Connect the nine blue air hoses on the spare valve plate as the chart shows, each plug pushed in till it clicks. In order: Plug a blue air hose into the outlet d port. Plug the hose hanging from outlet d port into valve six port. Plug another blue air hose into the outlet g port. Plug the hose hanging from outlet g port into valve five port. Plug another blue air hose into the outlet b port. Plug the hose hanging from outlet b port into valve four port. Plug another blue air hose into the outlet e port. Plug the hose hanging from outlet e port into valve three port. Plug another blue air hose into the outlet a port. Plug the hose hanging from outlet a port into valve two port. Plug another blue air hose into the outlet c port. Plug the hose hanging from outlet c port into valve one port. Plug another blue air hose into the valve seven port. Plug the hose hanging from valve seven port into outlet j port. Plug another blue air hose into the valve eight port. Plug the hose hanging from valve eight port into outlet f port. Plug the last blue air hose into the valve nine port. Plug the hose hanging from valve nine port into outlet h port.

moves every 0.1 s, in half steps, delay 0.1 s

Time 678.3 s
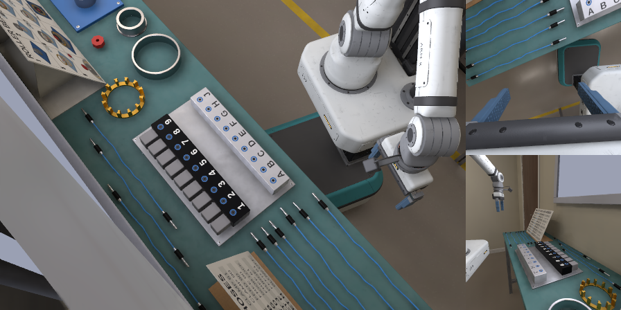C567 R589726332500600501463500593110e589629416

hold
B496500500
B486500500
B474500500
B468500500
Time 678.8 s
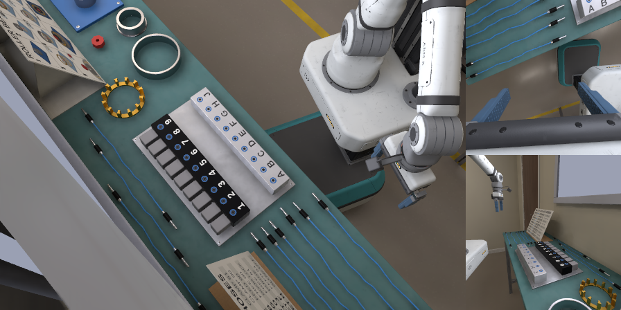C567 R592726333500600501463499593110e592629417

B468500500
B475500500
hold
hold
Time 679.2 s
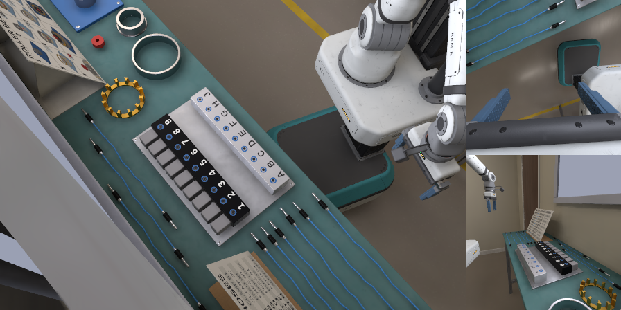C567 R604726338500600500463500593110e603629422

hold
hold
hold
hold
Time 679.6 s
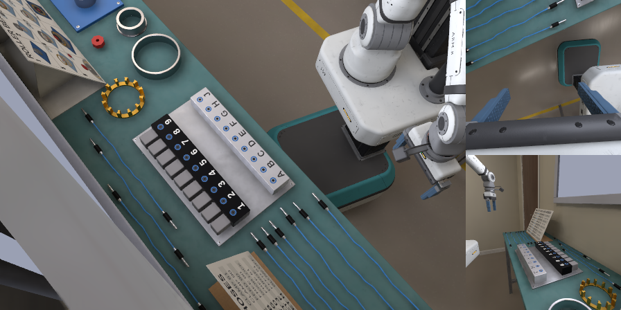C567 R604726338500600501463499593110e604629422

hold
R500502500
R500512500e500512500
R500526500e500528500
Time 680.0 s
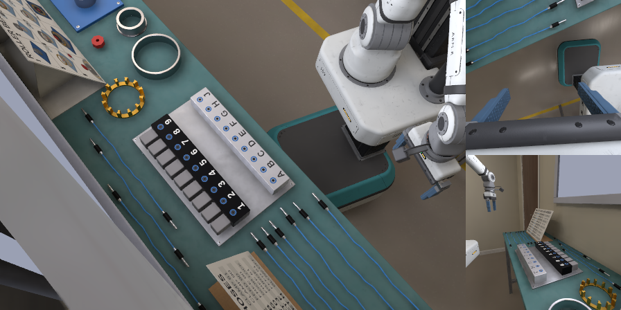C567 R604726337500600501463500593110e604629422

R500540500e500540500
R500550500e500544498
R500554500e499546496
R500552500e500546498
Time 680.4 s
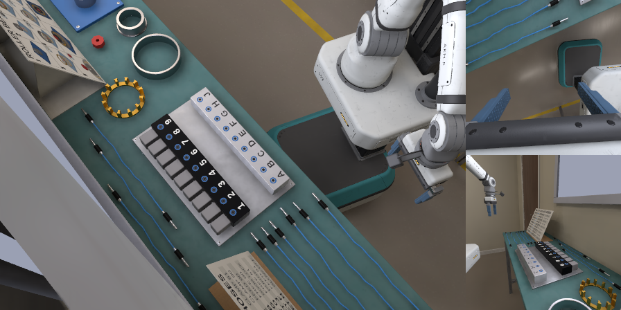C567 R604735338500600501463499593110e603636422

R500546500e500544500
R500542500e500544500
R500542500e500544500
R500542500e500544502
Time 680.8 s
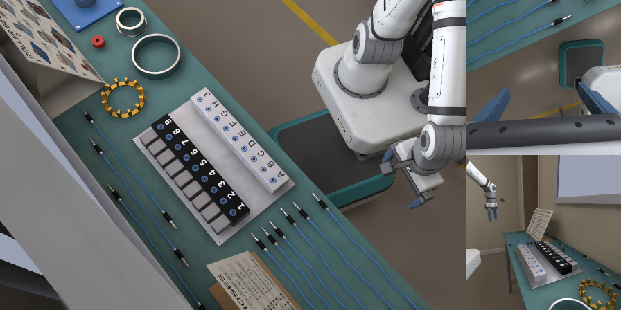C567 R604745337500600501463499593110e603645421

R500542500e500544500
R500542500e500544500
R500542500e500544500
R500544500e500544500
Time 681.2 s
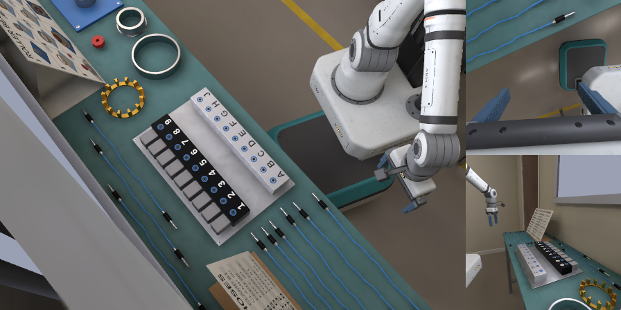C567 R604754337500600501463499593110e603655421

R500538500e500544502
R500528500e500540506
hold
hold
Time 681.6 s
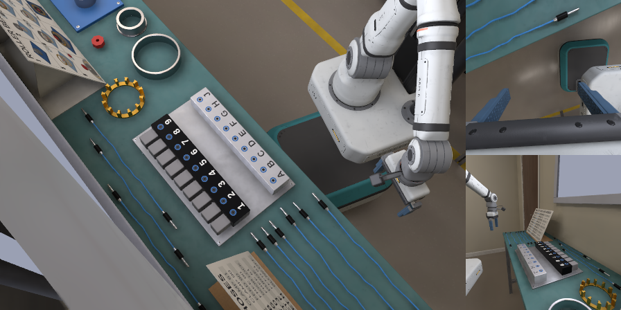C567 R604761337500600501463500593110e603663422

hold
hold
hold
R486504493502492501460
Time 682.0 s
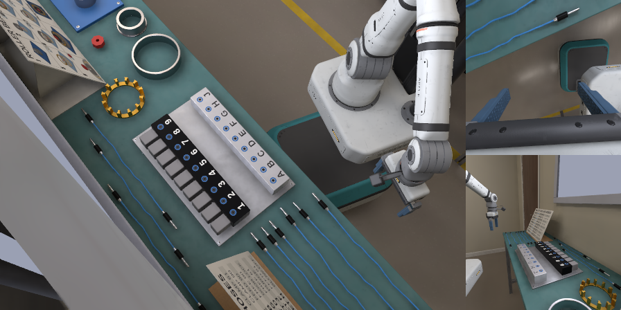C567 R604761337500600501463500593110e603664422

R471508484507482504460
R450516473513468509460
R435520463519454512460
R421522458528438514460
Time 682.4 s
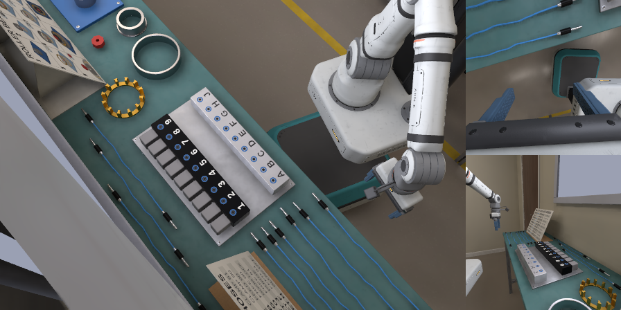C567 R596763334496600506449492585091e603665416

R416524453534428512460
R417524455539424509460
R419522456543424506460
R421520458546424503460
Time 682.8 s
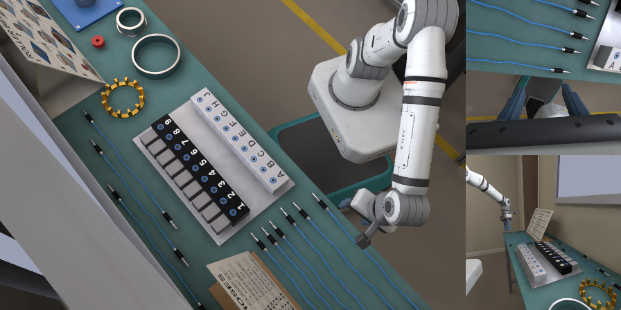C567 R580767324481595525415471545055e600672397

R422520460549426498468
R421522458552430495500
R421522456554432493500
R417524455557436488500
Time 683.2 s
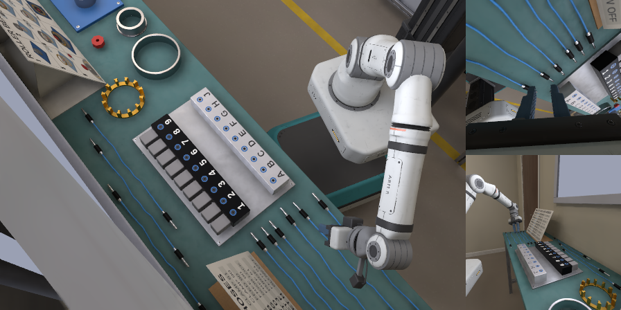C567 R563772316466583544406469486019e595684377

R413526458558440485500
R415534466554450484500
R426538475544460487500
R447538495525476494500
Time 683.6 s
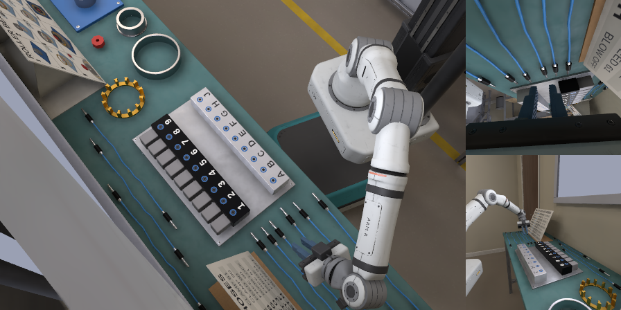C567 R546778308455568558418493443018e590701360

R469534510510490498500
R489520513502496500500
hold
hold
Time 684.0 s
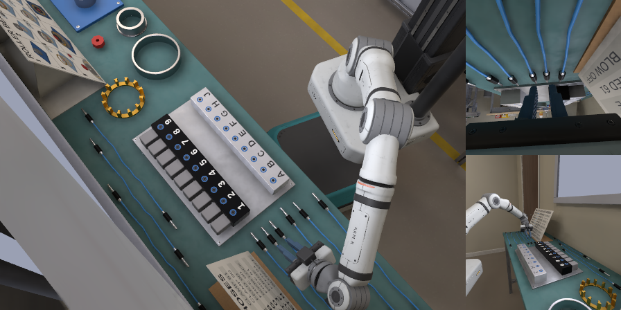C567 R540784309452564559423500436018e586707357

hold
hold
hold
R489512505500502500507
R478524510
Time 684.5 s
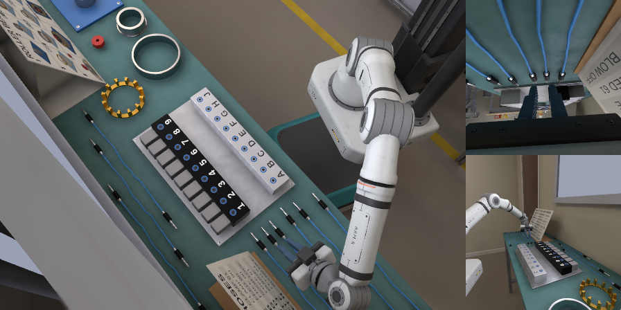C567 R541783309451564559423500436018e586706357

R469534518500502500500
R471536524500502502500
R477530522
R485522516
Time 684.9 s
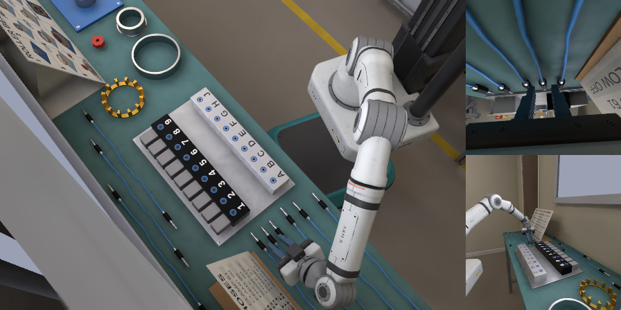C567 R534791313452564560422500438025e582708356

R494510508
hold
R500500500
hold
hold
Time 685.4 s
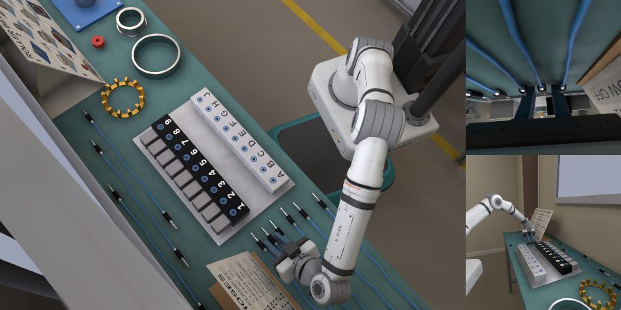C567 R533792314452564560422500438025e582708357

hold
R499504502
R499506502
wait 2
R497508503
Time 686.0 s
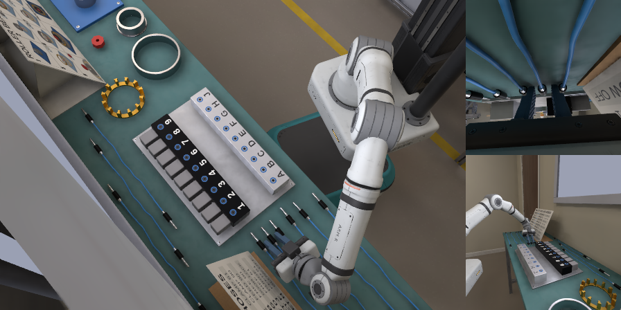C567 R533793314452564560422500438025e582708357

R497510503
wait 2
R497508503
R499506502500500498475
hold
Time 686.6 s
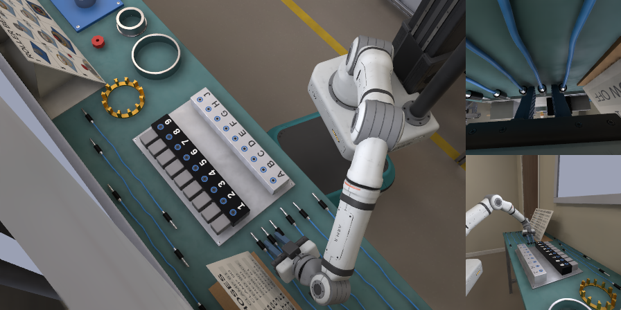C567 R533793314452564560422500438025e582708356

hold
hold
hold
hold
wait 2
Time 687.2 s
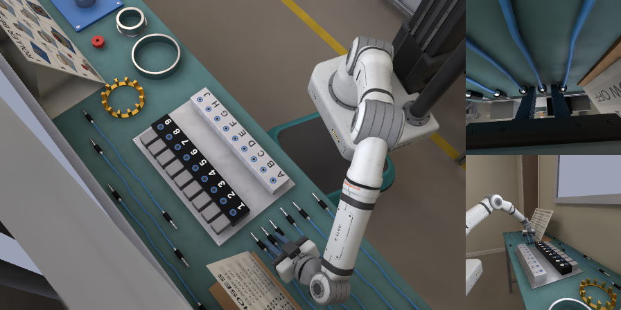C567 R533793314452564560422500438020e582708357

hold
hold
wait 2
R500488498498500500500
R499466496496502501500
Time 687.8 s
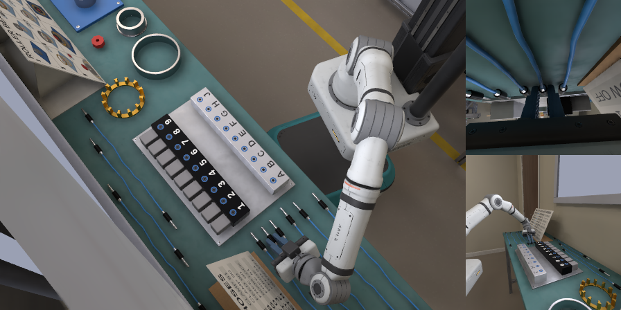C567 R533792314452564560422500438013e582708357

R484438508482504500500
R465422523465506499500
R445412543448512497500
R436412551437516495500
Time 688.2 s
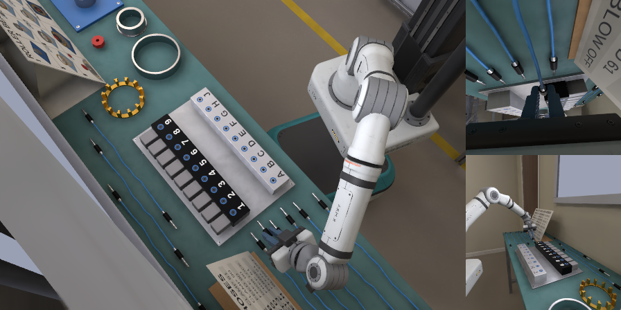C567 R529780317454574550420490441013e581698365

R433418562428520491500
R436428574425522488500
R444448590422524484500
R453468602423526480500
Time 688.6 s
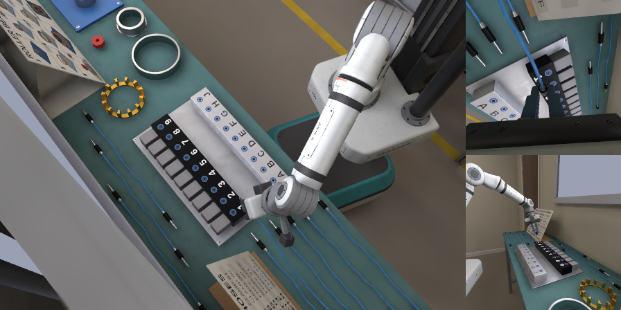C567 R515765331465593513411471465013e579677393

R469484607428524477500
R483492603434522475500
R499498601440522474500
R512498604444520473500
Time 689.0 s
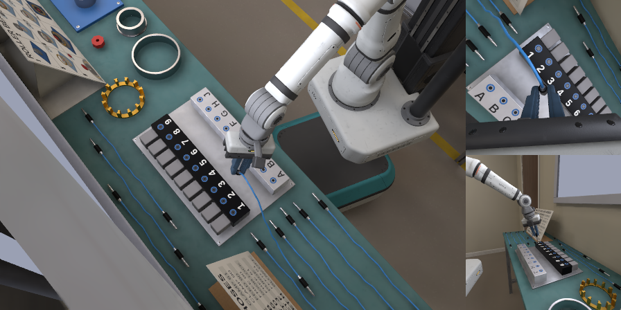C567 R510762352479593470403476495013e585666421

R523502601448516474500
R530508594455514476500
R527518574467510482500
R516530541481506488500
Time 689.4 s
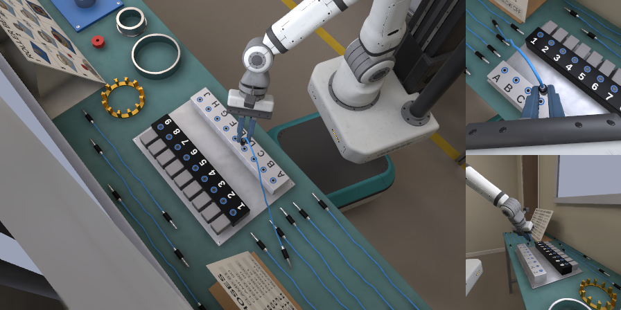C567 R515763373489580441401495513013e593664433

R506532515
R500520502
hold
hold
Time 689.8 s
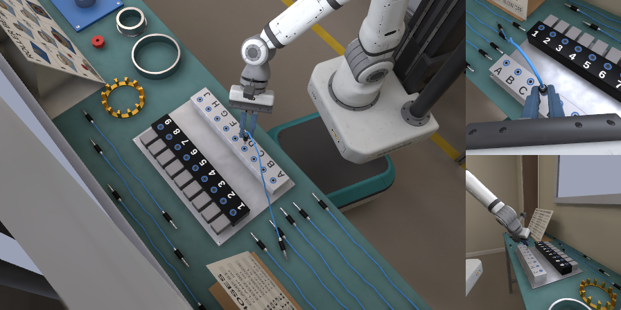C567 R516768377490577437401500515013e591664434

hold
R498510492498500499500
R499518486495500497500
R497520488
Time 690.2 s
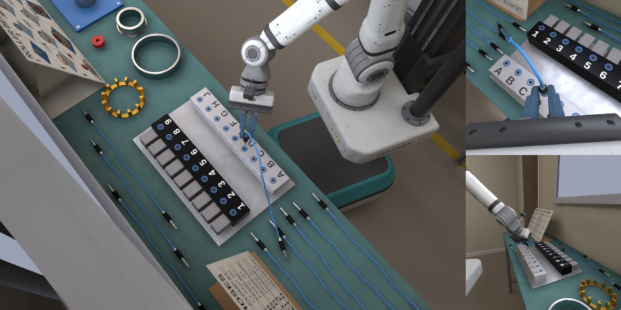C567 R516769376491576436401500514013e590664434

R499512496
R500510500
R500514500
R500518500
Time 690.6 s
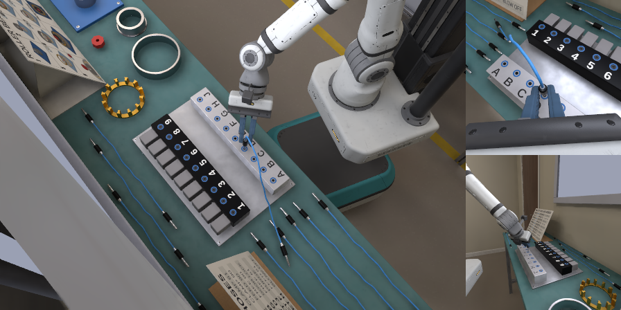C567 R516772374491576435401501514013e587664433

R500516500
hold
R500504500
hold
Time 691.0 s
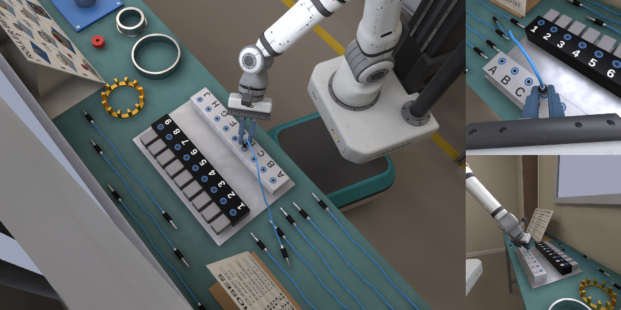C567 R516774375491576436401501514013e585665432

hold
hold
R500510500
R500520500
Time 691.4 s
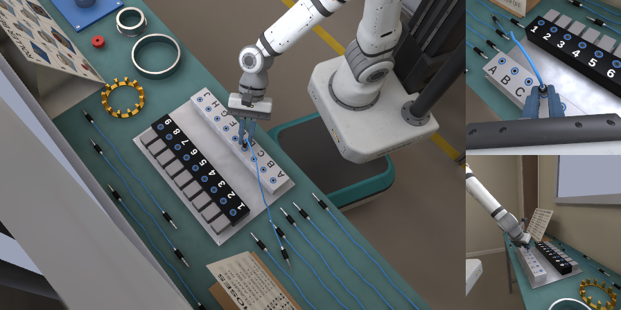C567 R516775375491576435401501514013e584665432

R500526500
R500528500
R500530500
R500530500
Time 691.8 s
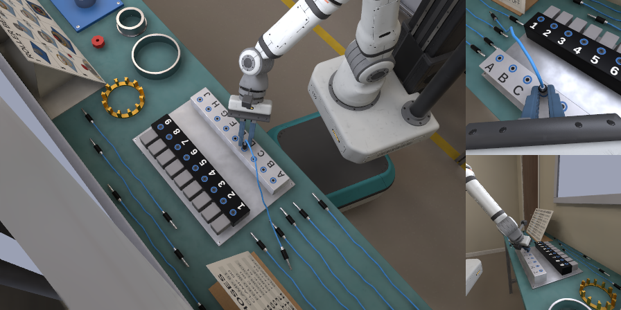C567 R516778375491575434401501515013e582665431

R500522500
hold
R500508500
R500500500
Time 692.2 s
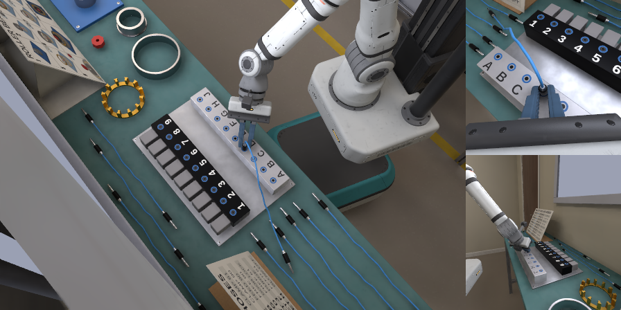C567 R516779375491575434401501514013e580666431

R500498502
hold
hold
hold
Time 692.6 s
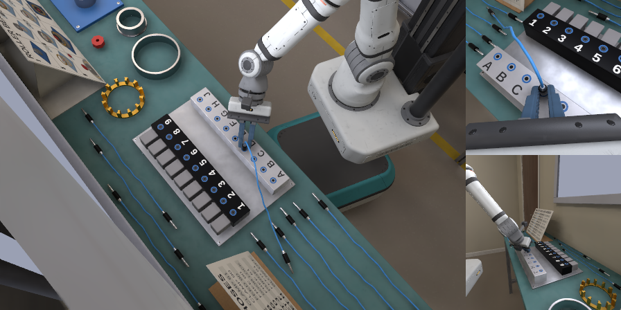C567 R516779375491576435401501515013e581666431

R500498502500500500515
R500498502500500500512
hold
hold
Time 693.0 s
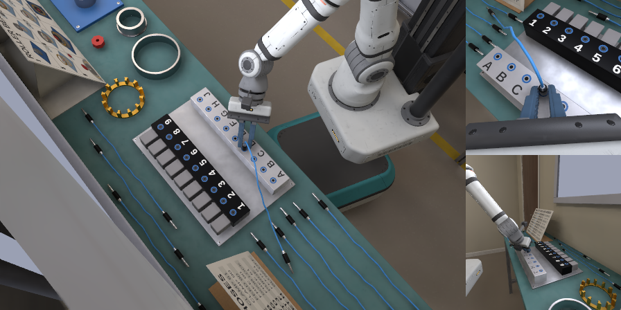C567 R516779375491576435401501515024e581666431

hold
hold
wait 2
R503484512
R508468525501502496500
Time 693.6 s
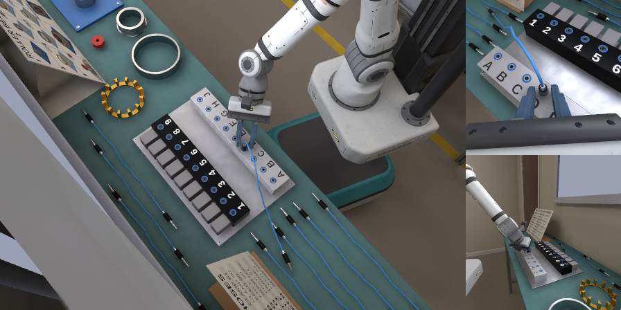C567 R516779375491576435401501514025e581666431

R534460529500514484500
R562466517498528468500
R581480488498542451500
R582492457497554439500
